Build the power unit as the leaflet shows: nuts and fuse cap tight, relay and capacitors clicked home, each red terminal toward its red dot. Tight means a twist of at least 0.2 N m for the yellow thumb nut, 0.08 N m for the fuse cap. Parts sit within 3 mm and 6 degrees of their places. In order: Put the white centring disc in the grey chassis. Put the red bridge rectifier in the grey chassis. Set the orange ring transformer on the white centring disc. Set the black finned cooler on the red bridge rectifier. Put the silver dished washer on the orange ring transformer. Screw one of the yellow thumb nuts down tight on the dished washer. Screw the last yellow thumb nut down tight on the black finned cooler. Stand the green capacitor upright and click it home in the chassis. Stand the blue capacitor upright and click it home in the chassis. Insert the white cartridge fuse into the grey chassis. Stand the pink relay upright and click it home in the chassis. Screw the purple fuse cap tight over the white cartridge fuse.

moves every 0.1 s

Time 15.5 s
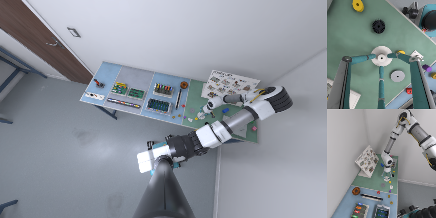C569 R598758331500600500401500517042t500473700i524514700m476513700e619605297

R499501498
R499503498
R499505498
R499506499
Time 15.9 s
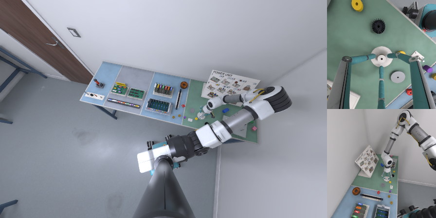C569 R598760331500600500401500517042t500473700i524514700m476513700e619606297

R499506499
R499506499500500501500
R499505499
R499505498
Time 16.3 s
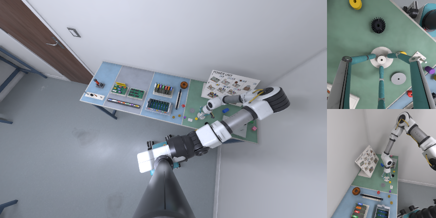C569 R598762331499600500401499517042t500473700i524514700m476513700e620608298

R499505498
R499505499
R499506499
R499499499
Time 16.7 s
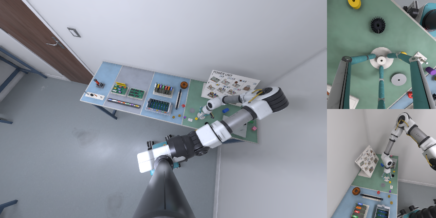C569 R598763331500600500401500517042t500473700i524513699m476513699e621609299

hold
Ri500501500m500501500
hold
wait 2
R498499499500500499500
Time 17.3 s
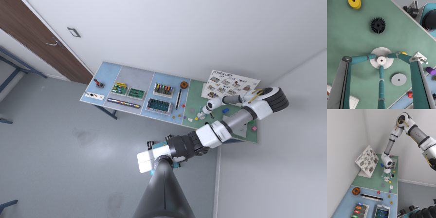C569 R598763331499600500401500517042t500473700i524514700m476514700e620609298

R498498499t500503500i498498500m502498500
Rt500506500i496497500m504497500
hold
Rt500506500i496498500m504498500
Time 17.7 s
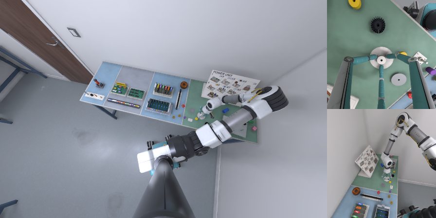C569 R597763331500600500401500517033t500478700i521512699m480511699e620609299

Rt500506500i496498500m504498500
Rt500506500i496498500m504498500
Rt500502500i496497500m504498500
Ri500499500m504498500
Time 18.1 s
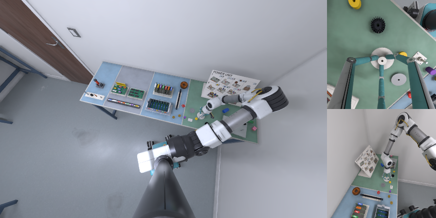C569 R597763331500600500401500517026t500483700i518511700m483510700e620609299

Rt500507497i492495497m507496497
Rt500514495i484491494m514492494
Ri483491494
hold
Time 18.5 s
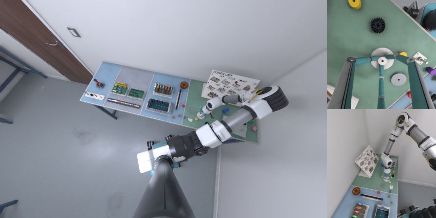C569 R597763331500600500401500517023t500485699i517511700m485509699e620609299

Ri484490494m514493495
hold
hold
R501491497
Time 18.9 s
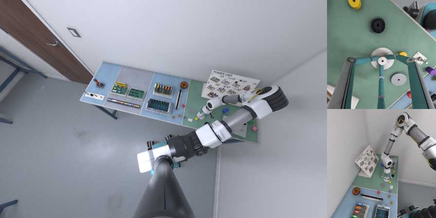C569 R597763331500600500401500517022t500485699i517511699m484508699e620609299

R506483495
R516480491
R526484486
R540487480
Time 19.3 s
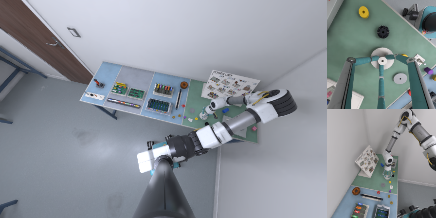C569 R604757328500600500401500517022t500485699i517511699m484508699e621604292

R551487476
R557486473
R559485472i484489494m515494495
R559485472499500500500
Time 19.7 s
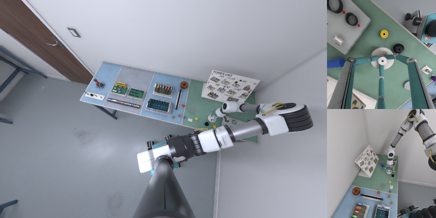C569 R623752319500600500401500517022t500485699i517510699m485509699e625602276

R559485472
R559485472
R559485472
R559485472
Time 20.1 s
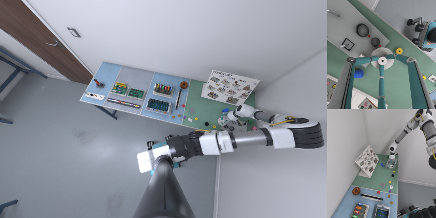C569 R644748310499600499401500517022t500485699i518510699m485509699e628602261

R559485473
R559485473e508516468
R559485473500500500500e508518472
R559485473t500510497i483491494
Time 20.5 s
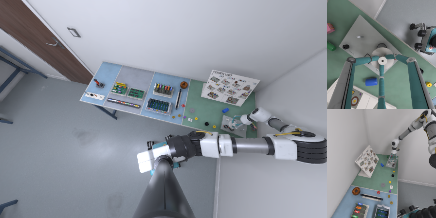C569 R664743301499600499401499517022t500485699i518510699m485509699e629605249

R558485473
R551487477
R542490481
R529497486
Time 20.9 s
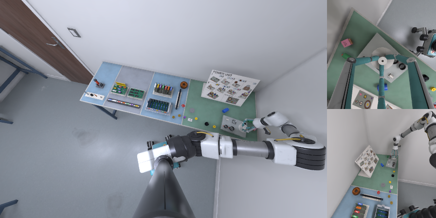C569 R682739293499600499401499517022t500485699i517510699m485509699e630609244

R518504491
R508506496
hold
R500500500
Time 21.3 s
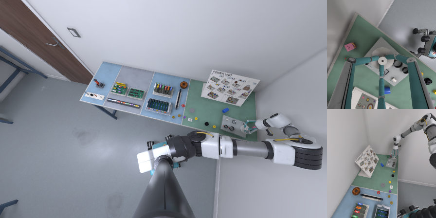C569 R685741292499600499401499517022t500485699i517510699m485509699e632612243

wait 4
R498499501
hold
hold
R499501501499500501500
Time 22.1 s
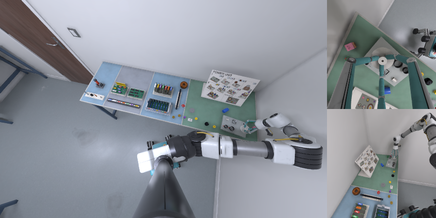C569 R685741292499600499401500517022t500485699i517510699m485509699e632612244

R499504502499500502500
R499506502
R498507501
R498510500
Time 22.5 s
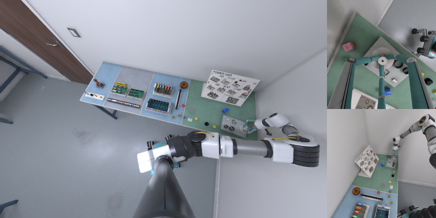C569 R685744292497600498401498517022t500485699i517510699m485509699e633614245

R498514500t501509498i482490493m515494495
R499520500
R499522500
R499522500
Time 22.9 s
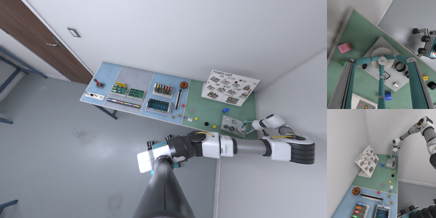C569 R685751292497600498401498517023t500485699i517510699m485509699e634618247

R498519500
R498515500
R499510500
hold
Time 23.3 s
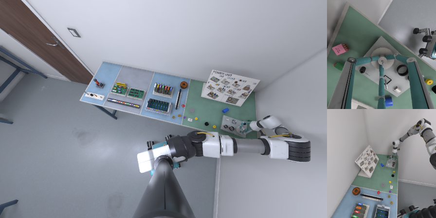C569 R685756292498600498401498517023t500485699i517510699m485509699e636621248

hold
R498499500
hold
hold
Rt500505499i491495497m507497498
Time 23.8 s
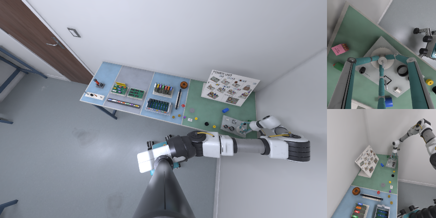C569 R685757292498600498401498517023t500485700i517510699m484509699e636622249

Rt500500501i500500501m500500501
Rt500499500i501500500m499501500
Rt500498500i501501500m499501500
Rt500498499i501501499m499501499
Rt500497500i502501500m498501500
Rt500490500i506503500m494503500
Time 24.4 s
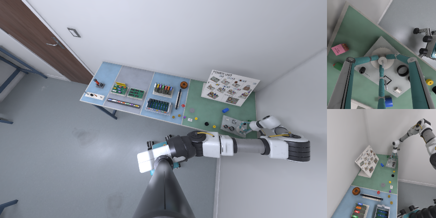C569 R685757292498600498401498517029t500482699i520512700m482511699e636622249

Ri505502500
Rt500492500i502501500m497502500
Rt500496500i499499500
Rt500497500
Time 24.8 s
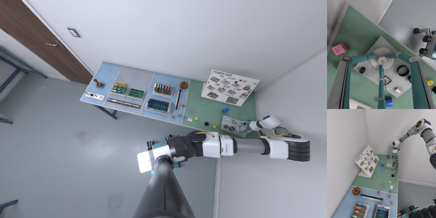C569 R685757292498600498401498517042t500472699i524514700m477513699e636622249

hold
hold
R498487500t500501500
R496475502500499500500e498494494
R487462506501497500500t500502500
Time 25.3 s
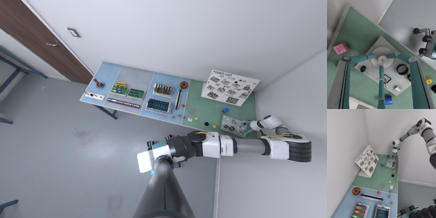C569 R685755292498600498401498517042t500471699i523513700m478513699e635620248

R475459511501493501500t500501500i501501500m498501500
R461469517501489501500
R450483524501485501500
R443497528501483501500
